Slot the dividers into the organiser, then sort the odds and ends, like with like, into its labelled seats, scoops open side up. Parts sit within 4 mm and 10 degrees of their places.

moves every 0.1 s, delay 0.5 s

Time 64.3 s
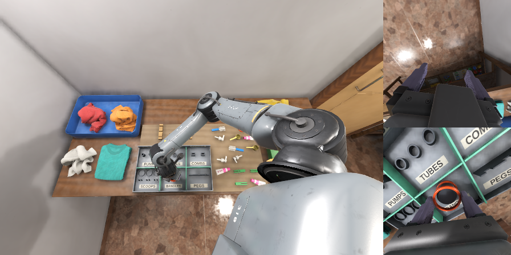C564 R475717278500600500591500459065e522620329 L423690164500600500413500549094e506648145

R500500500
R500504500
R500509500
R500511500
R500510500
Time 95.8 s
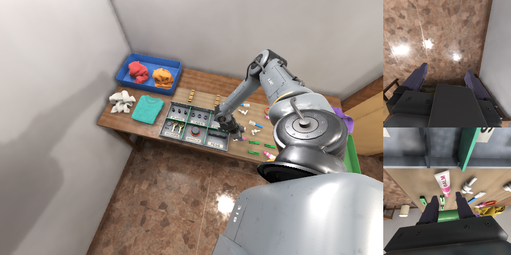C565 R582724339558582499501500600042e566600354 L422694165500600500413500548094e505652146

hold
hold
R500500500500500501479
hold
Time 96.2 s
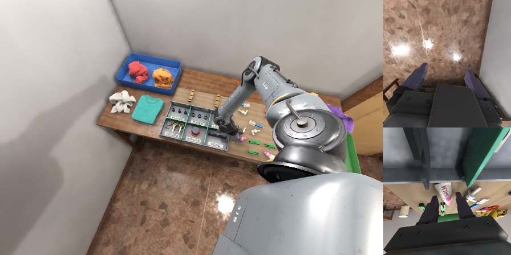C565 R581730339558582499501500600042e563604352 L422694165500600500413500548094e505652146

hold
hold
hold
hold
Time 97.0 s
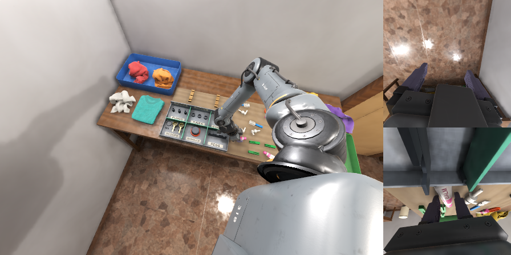C565 R581731339557582499501500600027e564604352 L422694165500600500413500548094e505652146

R496467503504501502500
R490463507508503506500
R475467516515505513500
R459475525522508520500
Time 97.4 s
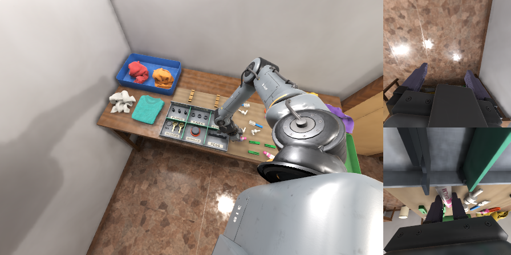C565 R581730339557582499501500600025e565602353 L422694165500600500413500548094e505652146

R449484531524510525500
R446491533523510528500
R444495533521510530500
R443497532520510532500
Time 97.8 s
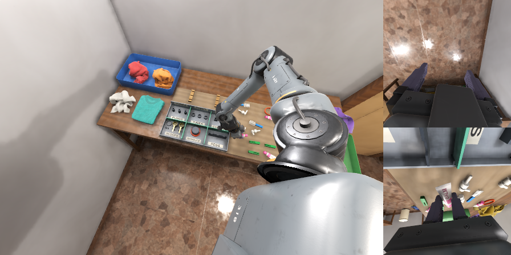C565 R578716341551586506504491599024e576590355 L422694165500600500413500548094e505652146

R445497531517509532500
R447497531515508532500
R448498531513507533500
R448499530511506535500
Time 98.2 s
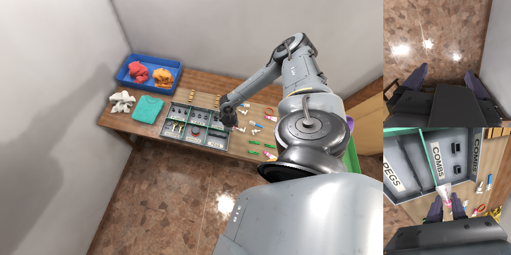C565 R555709354519593532528464589024e586583353 L422694165500600500413500548094e505652146

R448501530509505536500
R449503528507504536500
R458509521505502529500e467541494
R472518513503500519500
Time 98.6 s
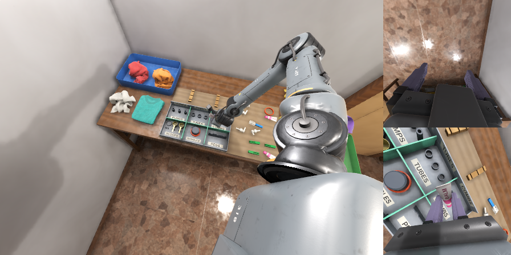C565 R531708368482583554558465574024e585586353 L422694165500600500413500548094e505652146

R485523507502499510500
R495522502
R499515499
hold
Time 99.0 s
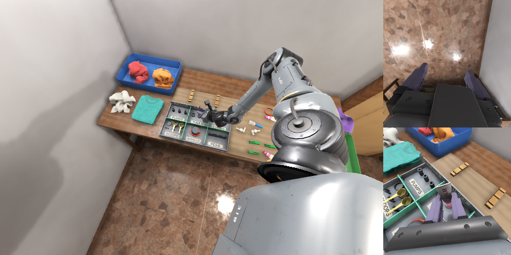C565 R510709381450558565575492565024e573602352 L422694165499600500413500548094e505652146

hold
R500500500499501500500
R500501500498502501500
R500504500
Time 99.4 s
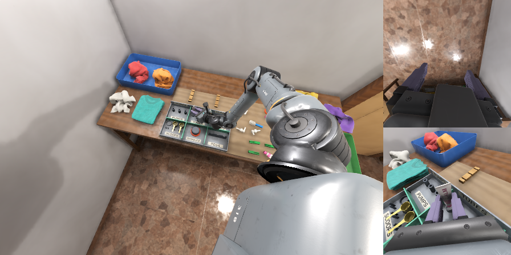C565 R504717383443549566575500566024e567612348 L422694164500600500413500548094e505652146

R501506499
R500505499
R500502500
hold
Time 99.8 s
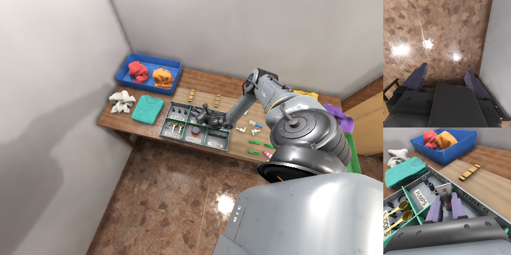C565 R504718383443550566576501565024e567612348 L422694165500600500413500548094e505652146

hold
R500504500
R500508500500500500510
R500507499500500500508
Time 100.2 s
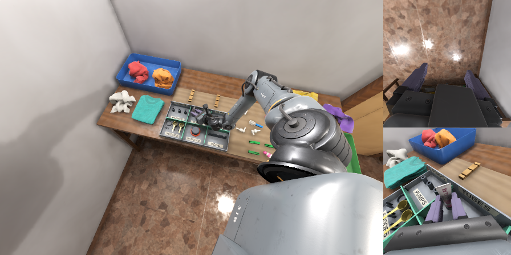C565 R504720383443550566577502564024e566613347 L422694165500600500413500548094e505652146

hold
hold
hold
hold
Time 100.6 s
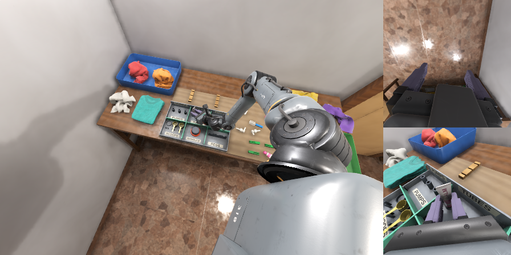C565 R504722383443550566576502564024e565615347 L422694165500600500413500548094e505652146

hold
hold
hold
R506494493
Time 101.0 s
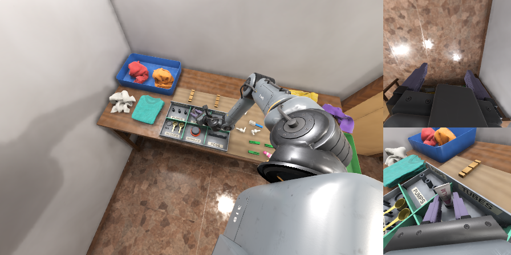C565 R504722383443550566576502564032e565615346 L422694165500600500413500548094e505652146

R514487486
R525480482498500497500
R533475483496500492497
R548480488492500484500
R561489490488499476500
R568495490485498472500
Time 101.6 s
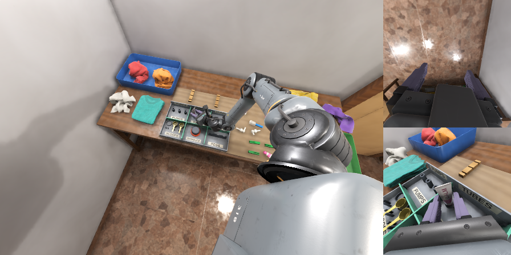C565 R506720381444550566577502564032e568613347 L421694165499600500413500548094e505652146

R570499491483498471500
R571501492481498471500
R573501492480497472500
R574501492479497472500
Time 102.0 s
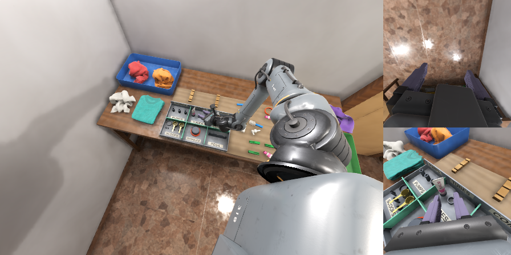C565 R524712374454565561576494564030e583593352 L422694165500600500413500548094e505652146

R574501493478497473500
R573501493477496474500
R574502493476496474500
R571504493476496475500
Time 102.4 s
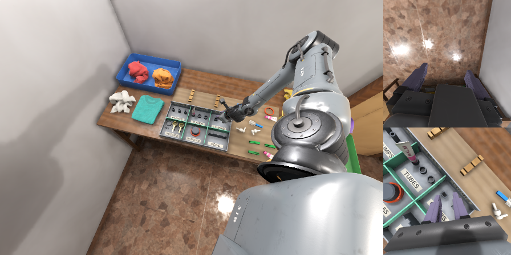C565 R554711370486591539568480571029e597576349 L422694165500600500413500548094e505652146

R567507492475497477500e471530510
R556512493476498479500e459543510
R541515497479498482500e453552505
R522518497486499489500e462546499
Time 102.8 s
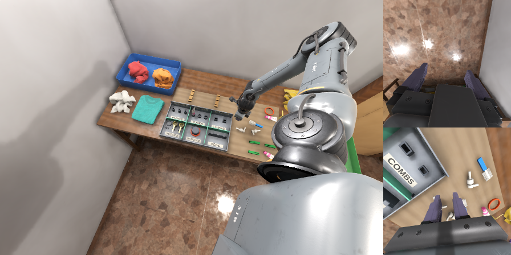C565 R586712367522597508555481582029e596576349 L422694165500600500413500548094e505652146

R508518498494500495500e475533496
R503511500
R501504501500499499500
hold
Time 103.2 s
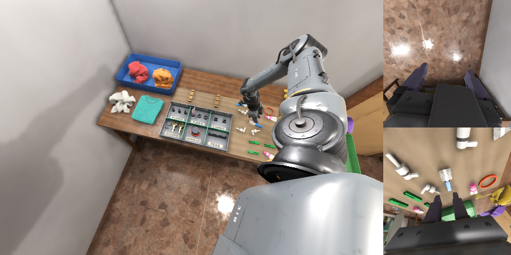C565 R613716364552582477546495588029e581593353 L422694165500600500413500548094e505652146

hold
R500506499500501500500
R500513499
R500517499
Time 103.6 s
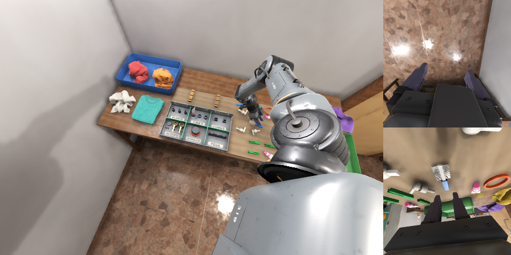C565 R617722363558576470546500589029e574602352 L422694165500600500413500548094e505652146

R500516500
R500512500
R500508500
R500504500
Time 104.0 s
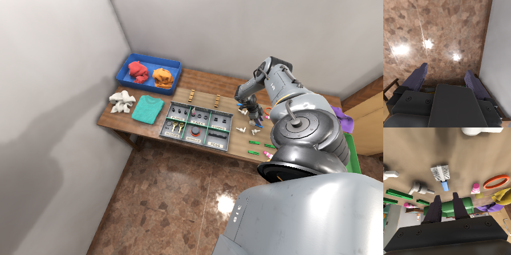C565 R617724363558576470546500589029e573605351 L422694165500600500413500548094e505652146

hold
hold
R500500500500500499480
R500500500
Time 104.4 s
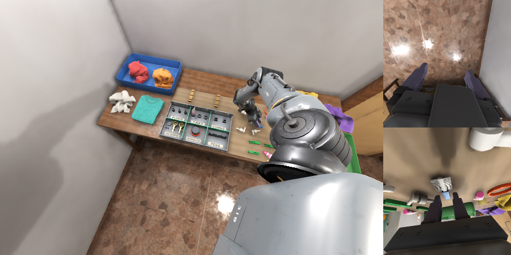C565 R617730363558576470546500589029e570611348 L422694165500600500413500548094e505652146

R500500500500500500500
hold
hold
hold
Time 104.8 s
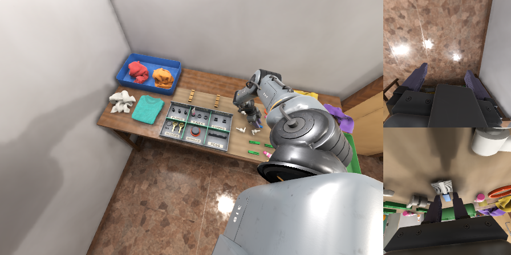C565 R617731363558575470546500589029e569612347 L422694165500600500413500548094e505652146

hold
R500500500500500500494
hold
hold
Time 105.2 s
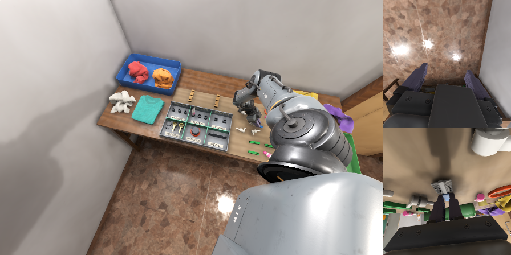C565 R617731363558575470546500589014e569612347 L422694165500600500413500548094e505652146

R499491500
R498481500502501500500
R490479502509503500500
R479481503516506499500
R467485504524509500500
R459489505530512501500
R455491506533514503500
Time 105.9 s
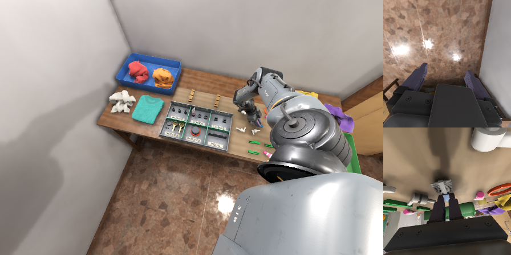C565 R616727363558576471546499589014e572606350 L422694165500600500413500548094e505652146

R452493506533515505500
R452494506532515508500
R452494506532515510500
R452494506531515512500
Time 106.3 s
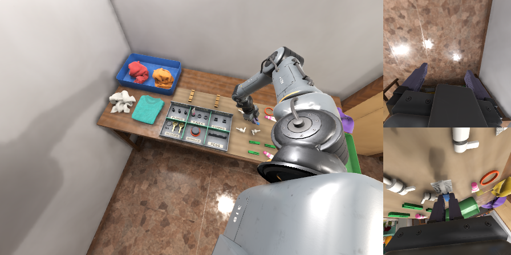C565 R603720365556583491558469576014e581592353 L422694165500600500413500548094e505652146

R451495505530514514500
R451495505529514517500e483512501
R452495506528513519500e481513501
R455496506527513521500e482516499
